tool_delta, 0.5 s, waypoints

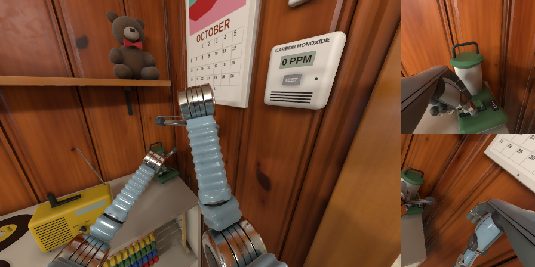R 2 213 438, 0 100 0, 16 0 99, 108, tips 16 23 126, 25 155 127, 7 155 127, -11 156 122, -28 156 103. L -205 411 626, 38 86 35, 70 -2 -72, 4, tips 17 -69 129, 16 -109 127, 6 -71 79, -9 -63 71, -21 -60 62. Camera 491, 0 32 95, 100 0 0

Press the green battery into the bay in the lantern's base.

R500500500 L510507520500501500498t499499500i500500500m500501501r499500500l501500500
